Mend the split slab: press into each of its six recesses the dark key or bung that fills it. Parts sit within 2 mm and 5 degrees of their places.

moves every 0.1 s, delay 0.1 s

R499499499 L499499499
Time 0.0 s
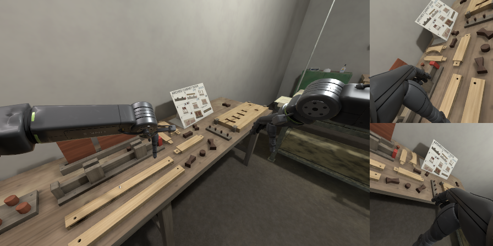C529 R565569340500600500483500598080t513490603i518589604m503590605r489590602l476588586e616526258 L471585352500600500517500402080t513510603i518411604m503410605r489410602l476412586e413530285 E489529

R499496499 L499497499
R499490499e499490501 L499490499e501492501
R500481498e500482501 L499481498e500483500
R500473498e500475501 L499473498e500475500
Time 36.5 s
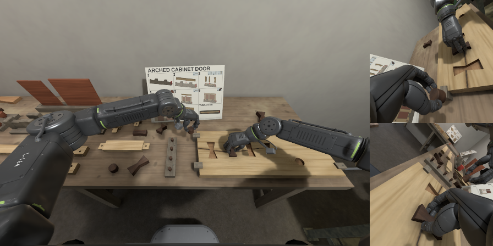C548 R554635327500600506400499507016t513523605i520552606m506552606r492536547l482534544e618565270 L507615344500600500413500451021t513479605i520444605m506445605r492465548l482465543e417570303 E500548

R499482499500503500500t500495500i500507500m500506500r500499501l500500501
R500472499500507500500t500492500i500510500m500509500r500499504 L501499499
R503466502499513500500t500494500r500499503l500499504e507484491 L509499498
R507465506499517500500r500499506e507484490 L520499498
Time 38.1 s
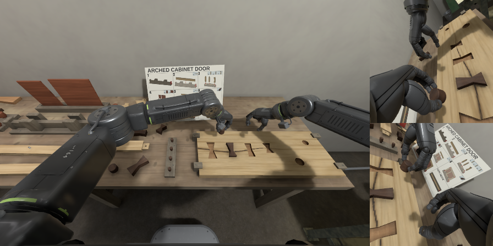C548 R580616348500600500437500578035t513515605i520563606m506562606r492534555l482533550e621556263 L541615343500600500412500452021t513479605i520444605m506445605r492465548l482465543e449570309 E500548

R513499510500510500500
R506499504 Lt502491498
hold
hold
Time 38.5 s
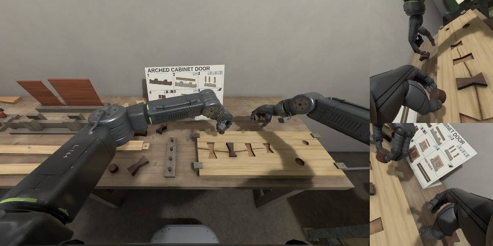C548 R586616353500600499449500586035t513515605i520563606m506562606r492534555l482533550e621556264 L542615343500600500412500452021t513479605i520444605m506445605r492465548l482465543e450570309 E500548

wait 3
R498499498
hold
Lt499492498
hold
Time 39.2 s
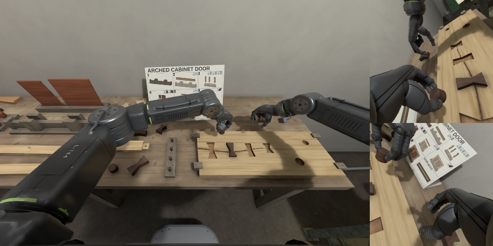C548 R586616353500600500449500586035t513515605i520563606m506562606r492534555l482533550e621556264 L542615343500600500412500452021t514479605i520444606m506445605r492465548l482465543e450570309 E500548

hold
B500498500
B500493500
B500486500
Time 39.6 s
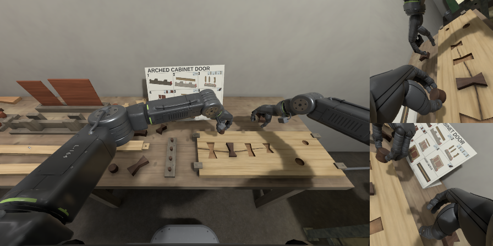C548 R586616353500600500449500586035t513515605i520563606m506562606r492534555l482533550e621556264 L542615343500600500412500452021t513479604i520444606m506445605r492465548l482465543e450570309 E500548

B500478500
B499470500
B499463500
B500457500
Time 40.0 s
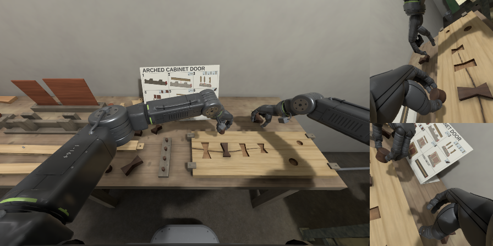C548 R586615353500600500449501586035t513515605i520563606m506562606r492534555l482533550e622556264 L542615343500600500412500452021t513479604i520444606m506445605r492465548l482465543e451570309 E500548

B500452500
B499448500
B499444501
B500441501
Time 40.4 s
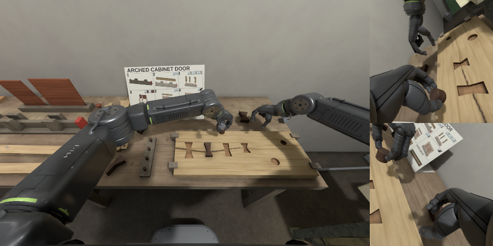C548 R586616353500600500449500586035t513515605i520563606m506562606r492534555l482533550e622556264 L542615343500600500412500452021t513479604i520444606m506445605r492465548l482465543e450570309 E500548

B500440500
B499439500
B499439500
B499440500
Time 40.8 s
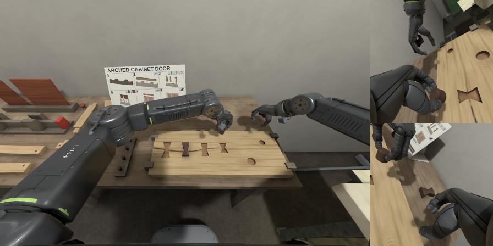C548 R586616353500600500449500586035t513515605i520563606m506562606r492534555l482533550e621556264 L542615343500600500412500452021t513479604i520444606m506445605r492465548l482465543e450570309 E500548

B499442500
B499444500
B500448500
B500454501
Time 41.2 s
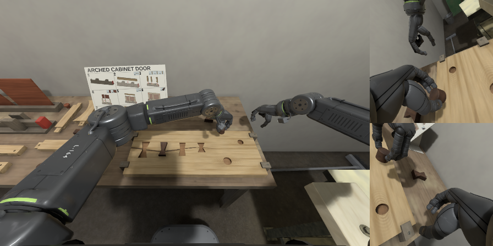C548 R586616353500600500449500586035t513515605i520563606m506562606r492534555l482533550e621556264 L541615343500600500412500452021t513479604i520444606m506445605r492465548l482465543e449570309 E500548

B500460501
B499466500
B499472500
B500479500
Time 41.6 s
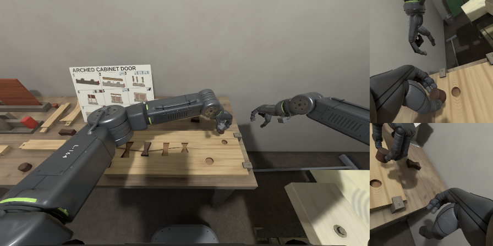C548 R585616353500600500449500586035t513515605i520563606m506562606r492534555l482533550e620556264 L541615343500600500413500452021t513479604i520444606m506445605r492465548l482465543e449570309 E500548

B500487500
R498499500 B500494500
hold
hold
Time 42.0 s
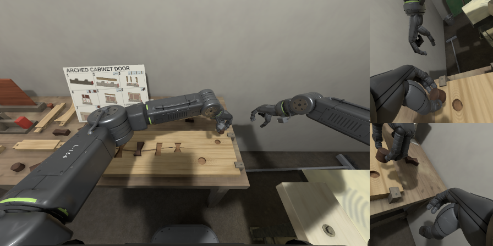C548 R585616353500600500449500586035t513515605i520563606m506562606r492534555l482533550e620556264 L541615343500600500412500452021t513479604i520444606m506445605r492465548l482465543e448570309 E500548

hold
hold
R509498498t500501499i499499499 L508503497506500503500
R515497496 L513506496512500506500
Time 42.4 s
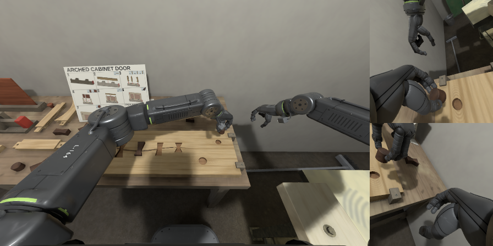C548 R586616353500600500449500586035t513515605i520563606m506562606r492534555l482533550e621556264 L542615343500600500412500452021t513479604i520444606m506445605r492465548l482465543e450570309 E500548

R513497496t500501500 L511509496511500505500
L506511497
L501511498
L498509499
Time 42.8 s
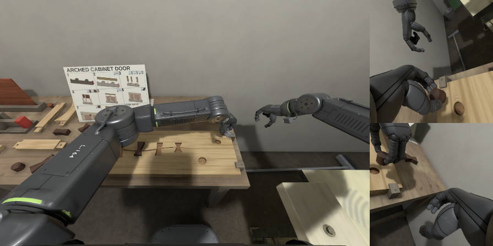C548 R590615352500600500449500586033t513516605i520562605m506562606r492534555l482533550e622556263 L545618343494599511412500452021t513479604i520444606m506445605r492465548l482465543e454570309 E500548

L498505499
L499502499
hold
hold
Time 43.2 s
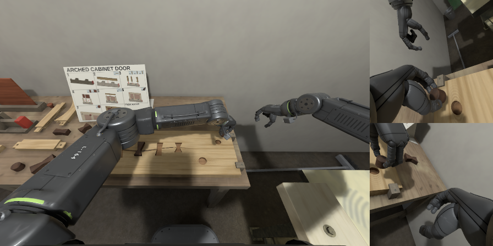C548 R590615352500600500449500586033t513516605i520562605m506562606r492534555l482533550e622556262 L545621343495599511412501452021t513479604i520444606m506445605r492465548l482465543e454572308 E500548

R499499499
L498500499
L496503497
L493507496501500500500
L491511495
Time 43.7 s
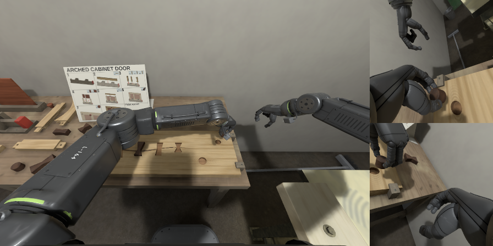C548 R590615352500600500449500586033t513516605i520562605m506562606r492534555l482533550e622556262 L545621343495599511412501452021t513479604i520444606m506445605r492465548l482465543e454572308 E500548

L490514495
L491515495
L493514495
L495511497
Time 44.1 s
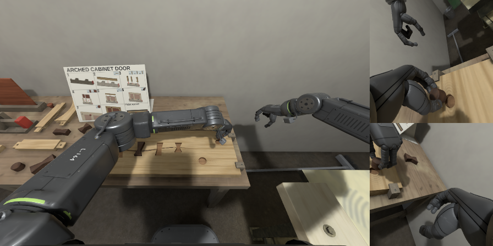C548 R590615352500600500449500586033t513516605i520562605m506562606r492534555l482533550e622556262 L542626341495599512412501452021t513479604i520444606m506445605r492465548l482465543e451575308 E500548

L497509498
L498507499
L499505499
L499504499
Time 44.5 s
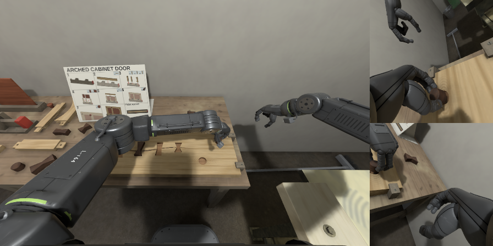C548 R590615352500600500449500586033t513516605i520562605m506562606r492534555l482533550e622556262 L541630341495599512413501452021t513479604i520444606m506445605r492465548l482465543e450577307 E500548

L499504499
L499504499
L499504499
L499505499
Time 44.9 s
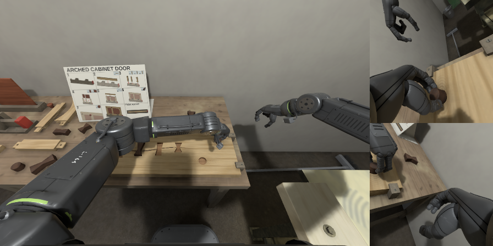C548 R590615352500600500449500586033t513516605i520562605m506562606r492534555l482533550e622556263 L541632341495599512412501452021t513479604i520444605m506445605r492465548l482465543e450578307 E500548

L499506499
L499506499
L499505499
L499503499
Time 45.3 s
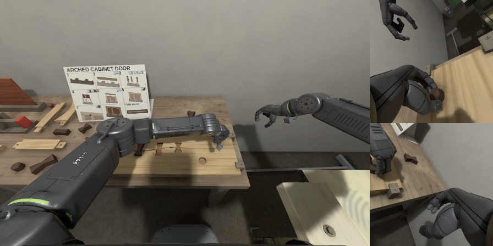C548 R590615352500600500449500586033t513516605i520562605m506562606r492534555l482533550e622556262 L541634341494599512412501452021t513479604i520444605m506445605r492465548l482465543e450579306 E500548

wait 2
Lt500494499m500503499
L499500499t500498500i500501500m500501500
L499499499t500501500i500499500m500499500
L499498499t500501500i500498500m500499500
L499496499t500502500i500497500m500498500e501495502
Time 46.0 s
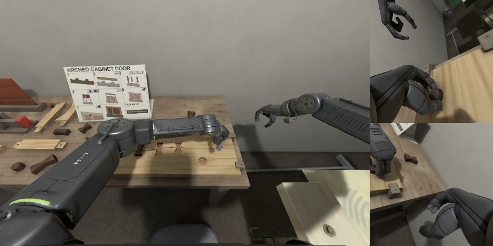C548 R590615352500600500449500586033t513516605i520562605m506562606r492534555l482533550e622556263 L541635341495599512412501452022t513480605i520444606m506445606r492465548l482465543e451580306 E500548

L499492499t500502500i500497500m500497500
L499482499500497500500t500505500i500494500m500493500r500500501l500501501
L498473499499493500500t500507500i500492500m500491500l500502502
L494466500499487499500t500505500r500501505l500501502
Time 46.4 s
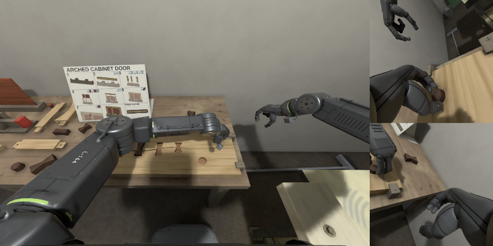C548 R590615352500600500449500586033t513516605i520562605m506562606r492534555l482533550e622556262 L541632341494599512413501451029t513482605i520440606m506441606r492465548l482465544e450577307 E500548

L488465501499483499500l501501505
L479469502499480499500
R497499499 L472475502498479499500r500500502
R488499499 L465483503498479499500r500500502e478493501
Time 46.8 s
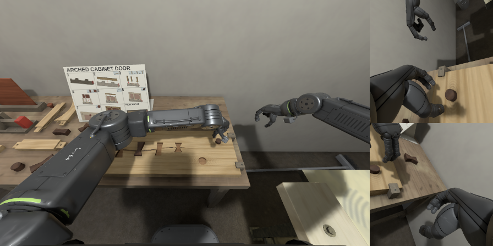C548 R590615352500600500449500586033t513516605i520562605m506562606r492534555l482533550e622556262 L537620341493599509424501435040t513487605i520434606m506434606r492466553l482467548e447573308 E500548

R476499500 L462489504498479499500l500500501e477487502
R463499501 L460494504499479499500e475481502
R454499501 L460497504499479498500r500500501e476476502
R447498501501501500500 L460499504499479498500e477474501
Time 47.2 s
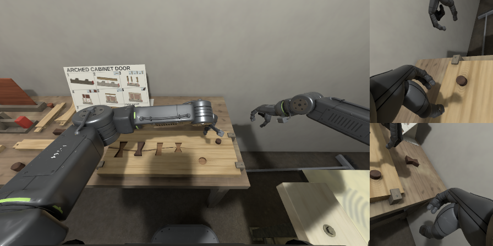C548 R583615352500600499449500586033t513516605i520562605m506562606r492534555l482533550e621556265 L524615343493600505444501417041t513487605i520434606m506434606r492466555l482467550e439569309 E500548

R444498500 L460499504499479498500e479474500
R443499500 L460499504499479499500e480472499
R443499501 L460499504499479499500e482473498
R443499501 L460499504499479498500e483473498
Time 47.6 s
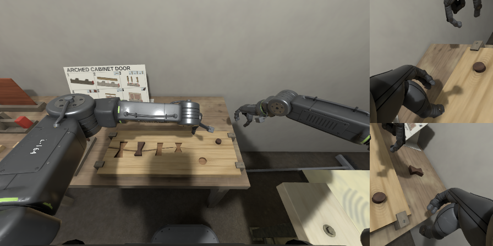C548 R563615353500600500450500587033t513516605i520562605m506562606r492534555l482533550e617556273 L510615345495600503468501405041t513487605i520434606m506434606r492466555l482467550e430559309 E500548

R443499501 L460500504499479498500e485472496
R446499500 L460500504499480498500e486471495
R451499500 L460499504499479499500e489473495
R460498500 L460498504500479499500e489474494
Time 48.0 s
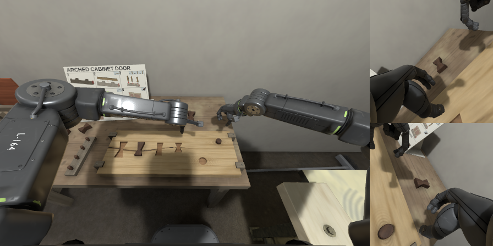C548 R543615354500600500450500587033t513516605i520562605m506562606r492534555l482533550e609557284 L496615347497600501494501400041t513487605i520434606m506434606r492466555l482467550e424549308 E500548

R470499500 L461499504500479499500e490480494
R483499499 L465499503500482499500e491483494
L472499502500485499500e493486495
L483499501500491499500e496491497
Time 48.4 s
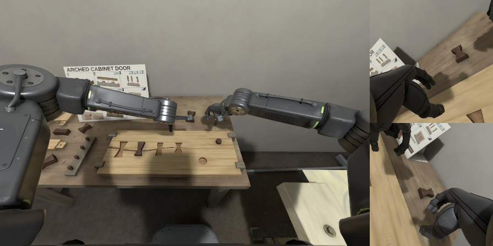C548 R532615355500600500450500587033t513516605i520562605m506562606r492534555l482533550e603558290 L482615349499600500520500402041t513487605i520434606m506434606r492466555l482467550e420541305 E500548

L492499500
hold
hold
hold
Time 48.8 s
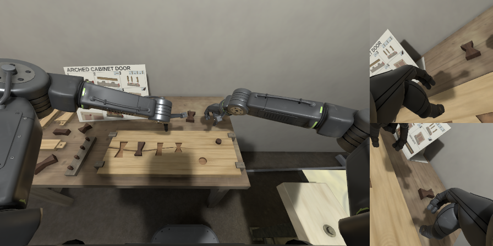C548 R531615355500600500450500587033t513516605i520562605m506562606r492534555l482533550e603558290 L477615349500600500528500404041t513487605i520434606m506434606r492466555l482467550e418539304 E500548

hold
hold
R500499499
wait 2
R500500499 B500504504
B500515514
R498499499500500500500 B500530528
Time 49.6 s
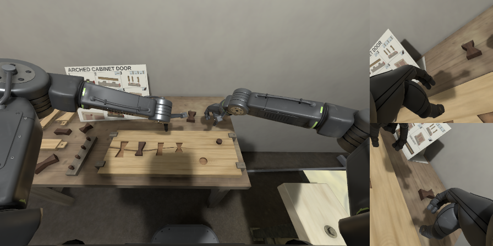C548 R531615355500600500450500587033t513516605i520562605m506562606r492534555l482533550e602558289 L477615349500600500528500404041t513487605i520434606m506434606r492466555l482467550e418539305 E500548

B499543541
B498552549
B498555552
B498553551
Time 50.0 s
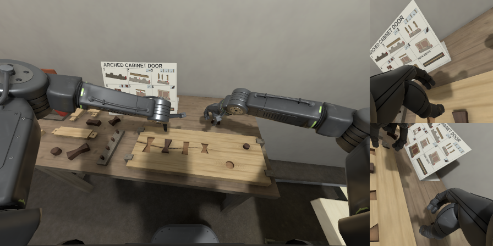C548 R531615354500600500450500587033t513516605i520562605m506562606r492534555l482533550e607558288 L477615349501600500528500404041t513487605i520434606m506434606r492466555l482467550e423538305 E500548

B499545544
B499534533
B500519519
B501509509
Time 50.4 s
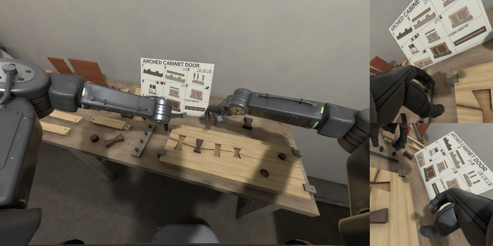C548 R532615355501600500450500587033t513516605i520562605m506562606r492534555l482533550e607558289 L478615349501600500528500404041t513487605i520434606m506434606r492466555l482467550e422538305 E500548

B504512512
B507526525
B511540539
B513551548
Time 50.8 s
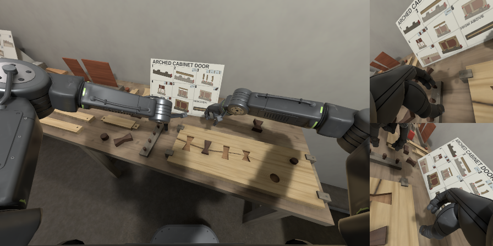C548 R530615355499600500450499587033t513516605i520562605m506562606r492534555l482533550e602558288 L476615350499600500528500404041t513487605i520434606m506434606r492466555l482467550e418539306 E500548

B514555552
B514553551
B512545544
L505498497 B509534533
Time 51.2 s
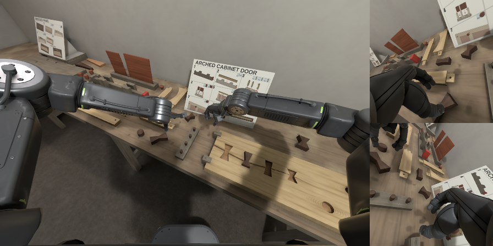C548 R532615354500600500450500587033t513516605i520562605m506562606r492534555l482533550e608558286 L478615349501600500528500404041t513487605i520434606m506434606r492466555l482467550e424538304 E500548

B505520520
hold
hold
hold
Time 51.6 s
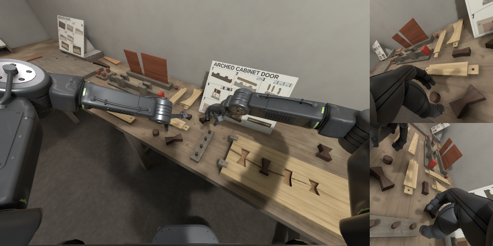C548 R532615354500600500450500587033t513516605i520562605m506562606r492534555l482533550e605558289 L479615349501600500528500404041t513487605i520434606m506434606r492466555l482467550e420538304 E500548

hold
L496500500500499500500
hold
hold
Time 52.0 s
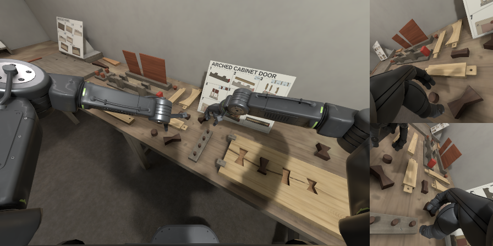C548 R531615355500600500450500587033t513516605i520562605m506562606r492534555l482533550e603558290 L477615349500600500528500404041t513487605i520434606m506434606r492466555l482467550e419539304 E500548

hold
R499503510 L507509499t500498500i500502500m500502500
R496507523 L513518499t500497500
R494512538 L516523499500501500500t500492499i500504499m500504499r500500498l500500499
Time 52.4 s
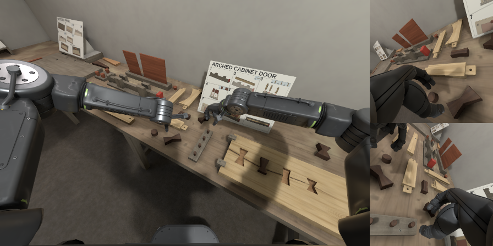C548 R531615357500600500450500587033t513516605i520562605m506562606r492534555l482533550e602558291 L479617349500600500529500404039t513487605i520434606m506435606r492466555l482467550e419539305 E500548

R493514547 L515521500t500499500i500501500m500501500r500501500l500501500
R493515550 L510514499t500495499i500503499m500503499r500500499l500500499
R493514548 Lt500502500i500501500m499500500r500500501l500500501
R494512539 Li500501500
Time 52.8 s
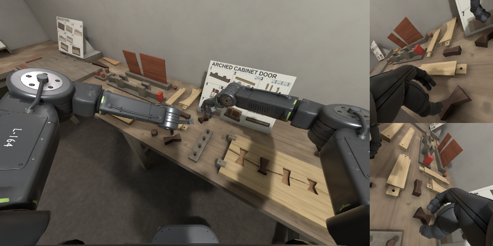C548 R529621374500600499450501586033t513516605i520562605m506562606r492534555l482533550e592561297 L484624349500600500528500404032t513482604i520437605m506438605r492466555l482467549e425544307 E500548

R495509529 Lm500499500
R497505516
R499502507
hold
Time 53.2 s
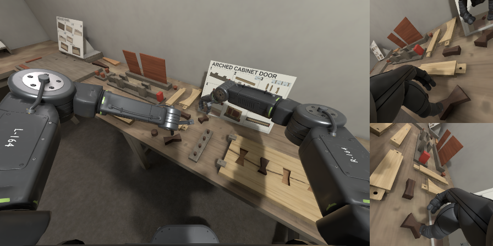C548 R528624384500600500450500587033t513516605i520562605m506562606r492534555l482533550e581565303 L484624349500600500528500404034t513484604i520438605m505437605r492466555l482467550e425545307 E500548

R500499499
hold
R500501498 L500501499
R500509499e494502503 L501510499
R501519499500499500500 L501520498
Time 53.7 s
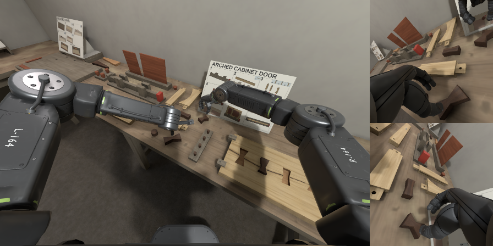C548 R528625384500600500450500587033t513516605i520562605m506562606r492534555l482533550e580565303 L484624349500600500528500404034t513484604i520438605m505437605r492466555l482467550e425545307 E500548

R501528499 L501529499e510518504
R500533499 L501533499e510520504
R500530498 L501530499e509518504
R500523498 L500523498
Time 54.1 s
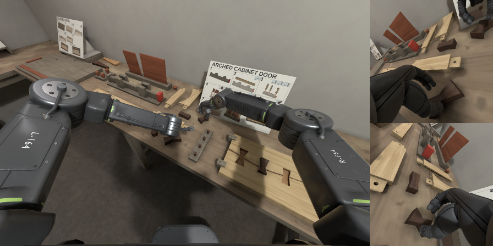C548 R528635384500600500449500586033t513516605i520562605m506562606r492534555l482533550e578569303 L484635349500600500528500404034t513484604i520438605m505437605r492466555l482467550e428551308 E500548

R500512498 L499513498
hold
hold
hold
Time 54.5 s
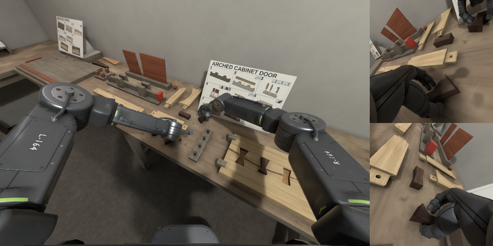C548 R528639384500600500449500586033t513516605i520562605m506562606r492534555l482533550e576572303 L484639349500600500528500404034t513484604i520438605m505437605r492466555l482467550e429554309 E500548

R500500499t500504500i500499501m500496500 L500500500t500498500i500502500m500502500
R500501499t500506500i500496501m500494500 L500501500t500496500i500504500m500504500
Rm500494499 Lt500496500i500504500
Rt500506500i500494500m500494500 Lt500496500i500504500m500504500
Rt500505500i500493500m500494500 Lt500497500i500504500m500504500
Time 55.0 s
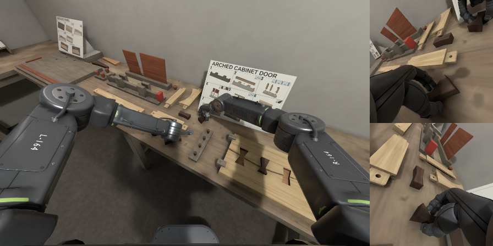C548 R528640384500600500449500586024t513521605i520559606m506557606r492534555l482533550e576573303 L484640349500600500528500404028t513481604i520441605m505440605r492466555l482467550e429554309 E500548

Rt500505500i500493500 Lt499497500i500504500m500504500
Rt500505500i500493500m500494500 Lt499497500i500504500m500504500
Rt500501499i500496499m500498499 Lt500497500i500505500m500504500
Rt500506498m499497498 Lt500496500i500505500m500504500
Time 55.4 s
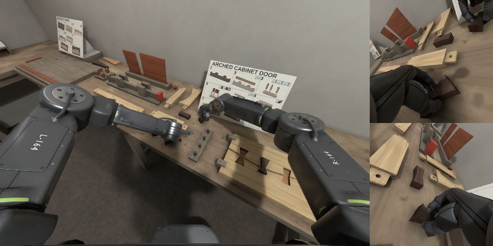C548 R528640384500600500449500586015t513525605i520553606m506552606r492534555l482533550e576573303 L484640349500600500528500404020t513478604i520445605m505445605r492466555l482467550e429554309 E500548

Rt501511497i499496498m499496498r500500498l500500498 L500499499i500505500m500504500
R500497498t501511497 L500497499t500501500i499500500m500505500
R500493498r500500497 L500494499t501496499i499502499m500501499
R500482499l501500498 L500483499t501491497i499504498m500502498r500500498l500500498
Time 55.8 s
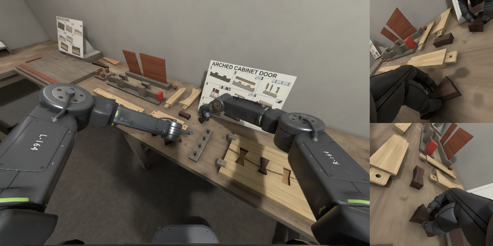C548 R528640384500600500449500586013t513526605i519552606m505552606r492533554l482533548e576573303 L484640349500600500528500404016t512477605i520448606m506448605r492466555l482467550e429554309 E500548

R499470498500499499500i500495499m500495498r500500498 L500473498500501500500t501490498i500504499m500501499l501500498
R501459495500494499500 L501470497500506500500i500504499m500502499r500500497
R503453491500488500500r500500498l500500498 L503474496500512500500m499503499l501500498e492482497
R509455483500482500500 L504481497500517500500r500500498e490483496
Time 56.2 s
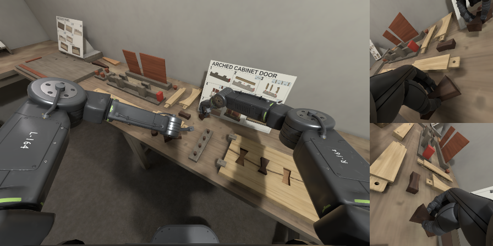C548 R528631384501600500447500585013t513526604i520552606m506552606r492533552l483533547e579568303 L484632349500600500525500403015t513475604i520448605m506448605r492466553l482467548e427549308 E500548

R513461474500479500500 L503487497500519500500i499505499r500500498l500500498
R519472465499478500500i499495498r500501498l500501499 L503490497500521500500
R522482459499478500500e536495479 L503491497500521500500t500492498r500500498l500500498
R524491455499478500500e535498477 L503492496500521500500
